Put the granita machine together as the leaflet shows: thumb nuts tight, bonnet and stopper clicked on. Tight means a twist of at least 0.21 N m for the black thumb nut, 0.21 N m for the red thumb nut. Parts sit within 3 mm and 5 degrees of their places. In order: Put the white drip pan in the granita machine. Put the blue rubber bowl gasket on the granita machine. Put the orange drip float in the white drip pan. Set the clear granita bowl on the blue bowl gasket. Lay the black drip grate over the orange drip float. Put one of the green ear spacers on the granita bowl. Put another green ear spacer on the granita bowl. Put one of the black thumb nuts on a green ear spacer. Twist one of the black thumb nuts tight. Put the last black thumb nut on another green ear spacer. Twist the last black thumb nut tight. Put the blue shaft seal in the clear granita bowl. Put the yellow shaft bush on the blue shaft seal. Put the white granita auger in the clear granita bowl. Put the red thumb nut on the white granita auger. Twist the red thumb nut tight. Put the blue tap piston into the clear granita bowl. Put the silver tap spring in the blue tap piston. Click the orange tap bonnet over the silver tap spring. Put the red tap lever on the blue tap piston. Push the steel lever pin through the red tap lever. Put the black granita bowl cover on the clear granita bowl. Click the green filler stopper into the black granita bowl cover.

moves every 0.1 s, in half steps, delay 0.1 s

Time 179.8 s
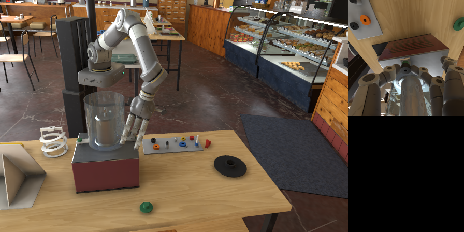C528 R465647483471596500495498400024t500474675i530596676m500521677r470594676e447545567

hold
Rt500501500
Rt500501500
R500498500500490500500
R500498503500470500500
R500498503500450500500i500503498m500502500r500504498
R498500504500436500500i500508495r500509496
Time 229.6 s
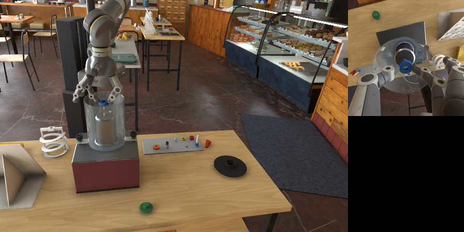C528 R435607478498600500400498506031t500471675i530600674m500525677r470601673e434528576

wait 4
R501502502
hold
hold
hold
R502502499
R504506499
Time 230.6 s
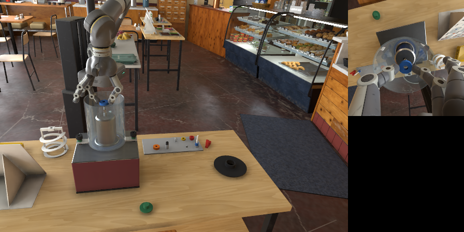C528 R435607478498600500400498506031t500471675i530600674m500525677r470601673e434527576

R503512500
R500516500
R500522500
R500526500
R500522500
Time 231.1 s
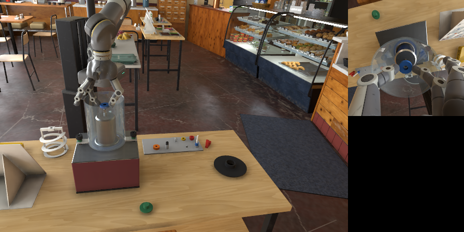C528 R436611478498600500400498506031t500471675i530600674m500525677r470601673e435528576

R500516500
hold
R500502500
hold
hold
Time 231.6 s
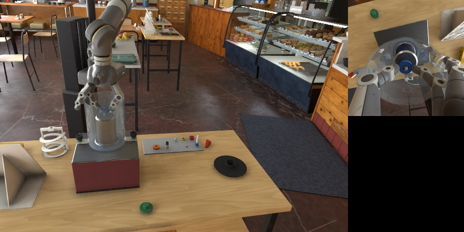C528 R436615478498600500400498506031t500471675i530600674m500525677r470601673e436529575

hold
Rt500502500m500496499
Rt500499500m500499500
Rt500499500m500502500
Rt500497500m500503500
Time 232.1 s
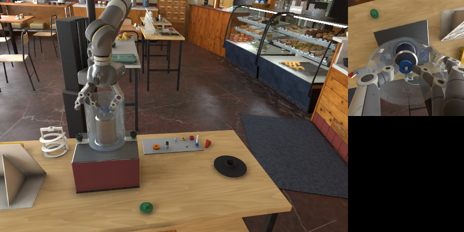C528 R436615478498600500400498506033t500470676i530600674m500526678r470601673e436529575

Rt500496500m500504500
Ri500507496m500505500r500507496
Ri500514491m500504500r500515491
Ri500518488m500503500r500516489
R500494500t500499500i500516489r500514489
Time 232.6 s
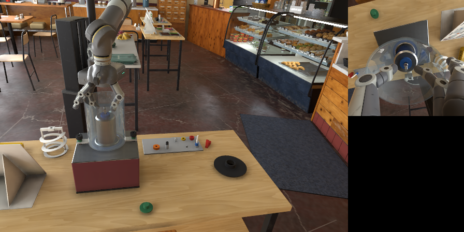C528 R436615478498600500400498506043t500466676i530609668m500532678r470611668e436529575

R500484500i500511492r500510492
R498470501
R498456501i500503498r500504497
R500450500502500499500
R500454500i500501499
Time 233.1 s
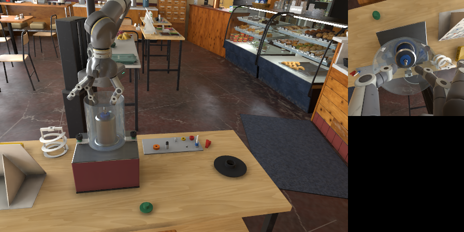C528 R436607478498600500400498506044t500465676i530624657m500533678r470624657e435528576

R500466500
R501478502
R503488500
hold
hold
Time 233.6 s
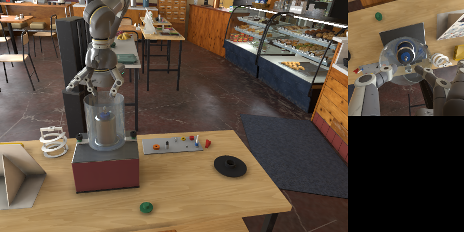C528 R436599478498600500400498506044t500465676i530624657m500533678r470625657e433527576

R498500501
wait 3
Rt500497501m500503501
Rt500484505m500517504
Rt500462505m500537504
Rt500449500m500543501
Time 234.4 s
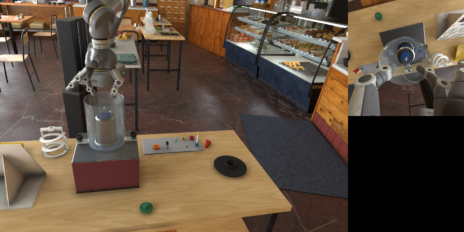C528 R436600478498600501400498506064t500457679i530625657m500544681r470625657e433527576

Rt500457495m500540496
Rt500475494
Rt500489496
hold
hold
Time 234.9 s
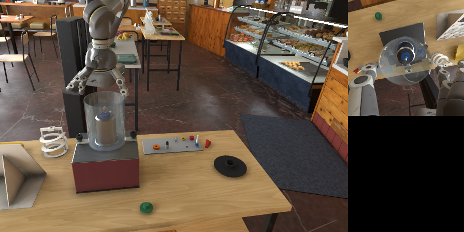C528 R436600478498600501400498506152t500409677i530625657m500590679r470625657e433527576

R506486505t500507500m500492500
R517472515t500511500m500488500
R533472540t500511499m500490499
R550482565t500509499m500491499
R564502582t500507499m500490499
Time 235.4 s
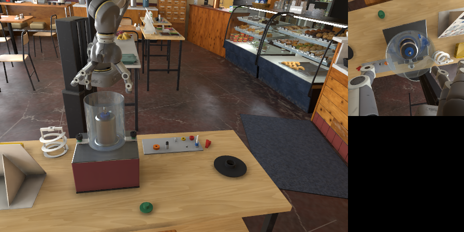C528 R441595484498600500400498506135t500420676i530625657m500578678r470625657e433524580

R568524591t500506500m500489500
R570542587501500502500t500506500m500488500
R568554581t500507500m500488500
R568564579501492502500t500508500m500488500
R569568576500482500500t500508500m500488500
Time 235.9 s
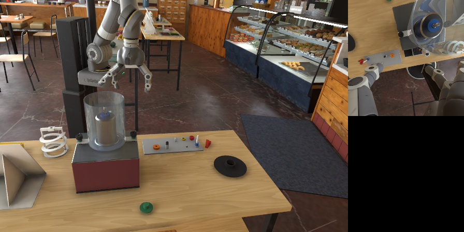C528 R460605508498600500400498505107t500429676i530625657m500560678r470625657e436517600

R568572569500470500500t500508500m500488499
R569578566502460499500t500509500m500488494
R568582561502454499500t500509499m500488488
R568582559500450500500t500510500m500487484
R567584554499446498500t500510500m500489489
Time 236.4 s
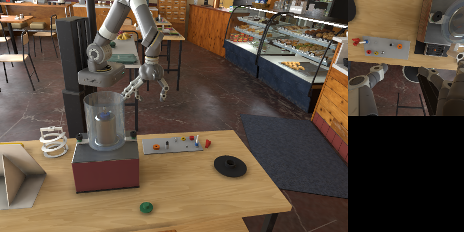C528 R480627526497600500405498470075t500441676i530625657m500539669r470625657e441517607

R569586553499444498500t500510498m500490494
R568588549499442498500t500511491m500492498
R570588545500442497500t500512487
R572588541500442497500t500512485
R575590538500444497500t500511489m500499500
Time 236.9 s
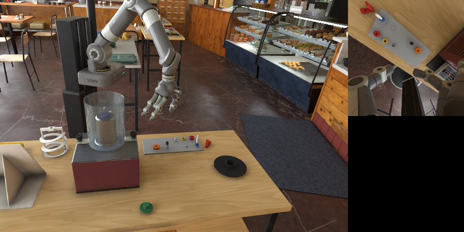C528 R499652540498600499435498424044t500459666i530625657m500526660r470625657e451525606

R574590534499448498500t500509494
R573588529499452498500t500507498
R570582522500460497500t500498504m500499500
R561576514500470497500t500497503i500497503m500496499r500497503
R543566507500478497500t500503500i500501500m500501500r500500499
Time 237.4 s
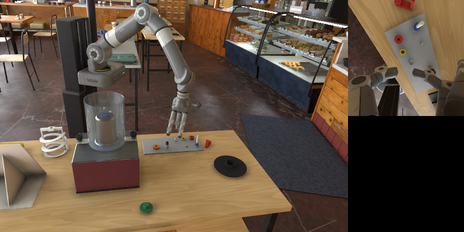C528 R519676548498600499476498403034t500468659i530625657m500525660r470625657e466540602

R525556503500486497500m500501500r500500499
R510540500499494498500i500501499r500502498
R502526496r500505496
R502512499
R499504498500500497500r500502498
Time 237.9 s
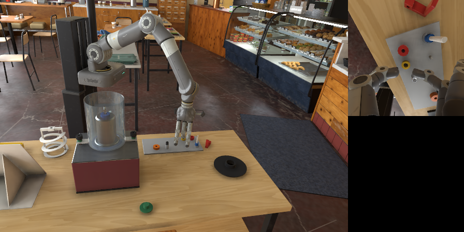C528 R524688549499600498485498401030t500472658i530623658m500525660r470624658e472551599

R499500498
hold
hold
R500514500
R499528498
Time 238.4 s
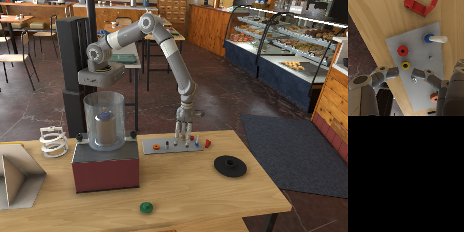C528 R524689549500600498485498401030t500472658i530623658m500525660r470624657e472551598

R499532498
R499524498
R497512500
hold
hold
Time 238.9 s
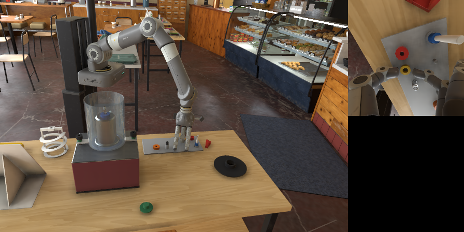C528 R524695549500600499485499401030t500472658i530623658m500525660r470624657e474555597

Rt500504500m500496500
Rt500512500m500488500
Rt500501500m500499500
Rt500502499i500499500m500498499r500498502
Rt500502498i500497503m500497498r500494505
Rt500504498i500495504m500494498r500493506
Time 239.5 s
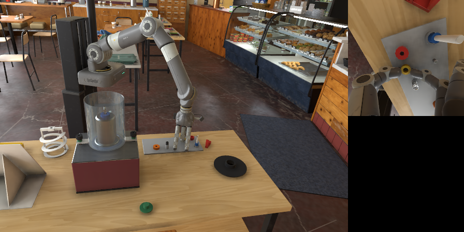C528 R524695549500600499485499401020t500477658i530622659m500520660r470624657e474555597

Rt500502500i500505495m500498501r500502498
Rt500501500i500506495m500499500
Rt500502499i500501499m500496498r500501499
Rt500503498i500492506m500493497r500492506
Rt500504498i500493506r500492506
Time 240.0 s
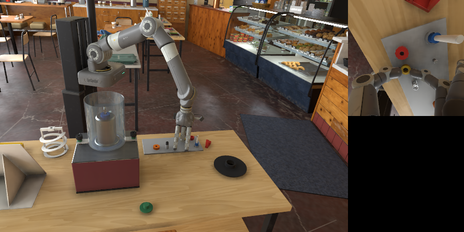C528 R524695549500600499485499401017t500478658i530623658m500518660r470623658e474555597

Rt500505498i500492506m500492497r500492506
Ri500492506r500492505
Ri500492505r500492505
Ri500492505m500492496r500492505
R500498500i500492505r500492505
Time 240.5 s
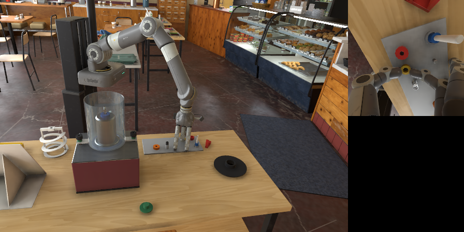C528 R524695549500600499485499401016t500478658i530610668m500518660r470610668e474555597

R501484502i500492505r500492505
R500464500i500492505r500492505
R494436495500504500500r500491504
R487412490500506500500
R481394485500508500500e456434509
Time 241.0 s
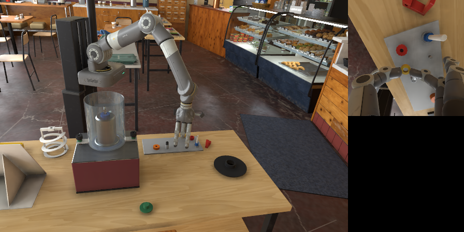C528 R523687548500600498484498401016t500478658i530600674m500518660r470599674e471549598

R474384477500510500500
R468382474501514502500r500499501
R466382473501514502500
R463384468501514502500
R458388465502516503500
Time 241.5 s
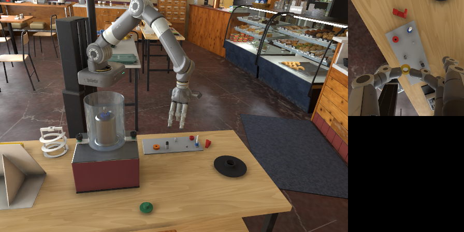C528 R516655542501600498474498404016t500478658i530599675m500518660r470595676e457531602

R452392461501518502500
R450394458501518502500
R445396454501518502500
R441402450500518503500
R434408445500518503500
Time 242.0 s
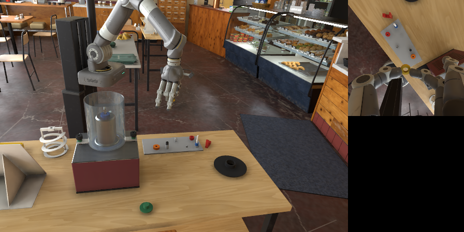C528 R503625532501600498458499409016t500478658i530599675m500518660r470594676e443520604

R429414441501518502500
R424424435501518502500
R418436430501518502500
R414448428501518502500
R409458424501516502500
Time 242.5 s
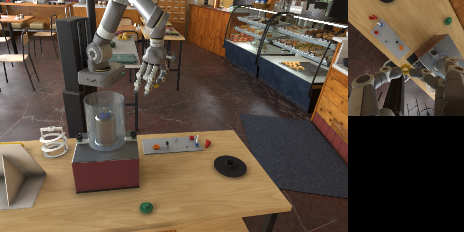C528 R482602515500600498443498418016t500478658i530599675m500518660r470594676e434515600

R406472424501516502500
R405484422500516500500
R406494421498514501500
R405498422498512501500
R413504430500510500500
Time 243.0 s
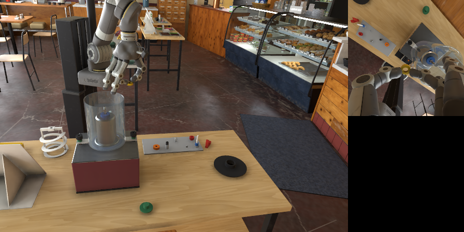C528 R456595493499600499431499428016t500478658i530599675m500518660r470594676e430518589

R424508437500510500500
R441518452498508501500
R457528467498504501500
R479542483498502501500
R494552495
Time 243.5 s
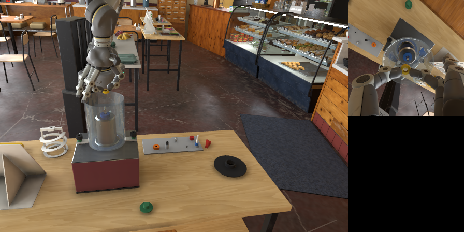C528 R437599478499600499426499433016t500478658i530599675m500518660r470594676e427523577

R501544502
R501528502
R500514500
R500504500
hold
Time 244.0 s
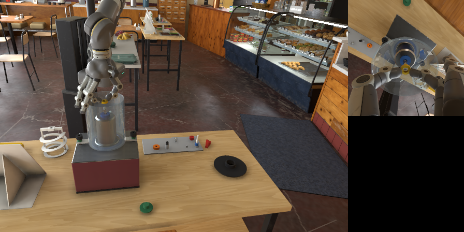C528 R436609477498600499425498434016t500478658i530599675m500518660r470594676e428525575

hold
hold
hold
R500502503
R498506504500500497500
R498508501
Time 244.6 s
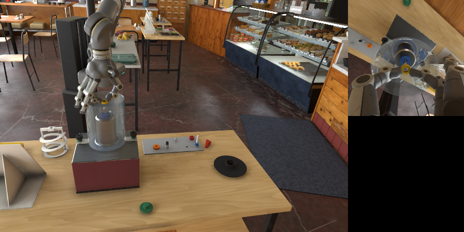C528 R436609478498600499425498434016t500478658i530599675m500518660r470594676e428525576

R500510500
R501516502
R501518502
R500514500
R499510498
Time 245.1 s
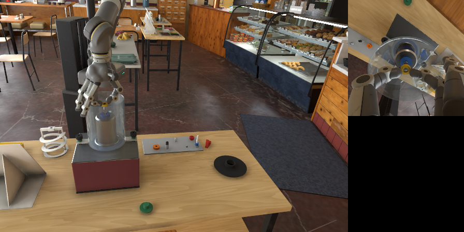C528 R436613478500600499425499434016t500478658i530599675m500518660r470594676e428525575

hold
hold
R501500502
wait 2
Rt500503499m500493497
Rt500501500m500498499
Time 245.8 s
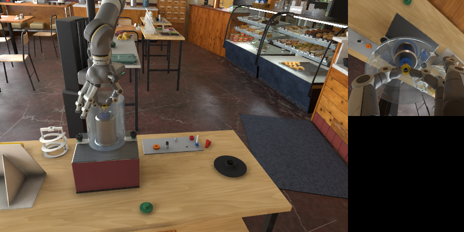C528 R436614478500600499425499434016t500478658i530600675m500518660r470594676e429525575

Rt500499500m500501500
Rt500498499m500503500
Rt500496499m500504500
Rt500495500m500505500
Ri500507496m500505500r500514492
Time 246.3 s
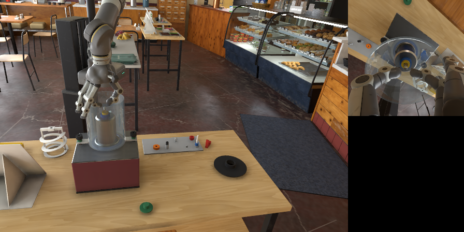C528 R436614478500600499425499434020t500476658i530600675m500520660r470594676e429525575

Ri500517489r500517491
Ri500518487r500517490
Ri500514490r500514490
R498498501i500510492r500513490
R500490500i500506495
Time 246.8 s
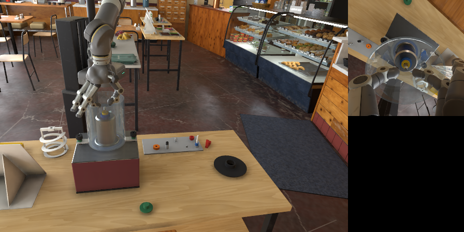C528 R436614478500600499425499434029t500473658i530618663m500525660r470614665e429525575

R500478500i500503497r500506496
R500462500i500503497r500503498
R498450501i500504496
R500450500
R500460500
